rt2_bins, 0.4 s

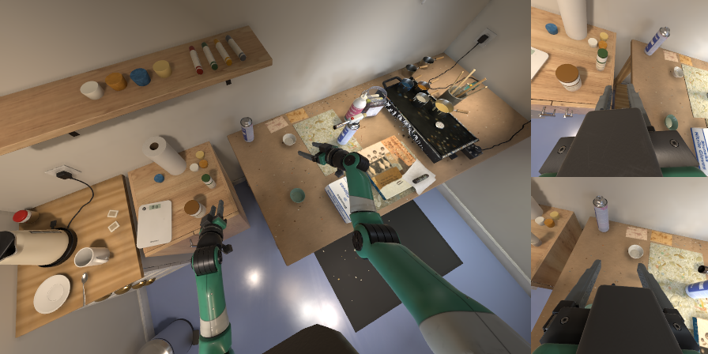R 528 -357 278, 73 13 -67, 16 -99 -1, 68. L 457 82 280, 71 -18 -68, 10 -93 36, 28. Base. Camera 251 -24 950, 33 -15 -93, -43 -91 0

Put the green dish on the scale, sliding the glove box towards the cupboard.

0 128 127 129 128 128 128 38 128 128 128 128 128 128 167 128 128 128
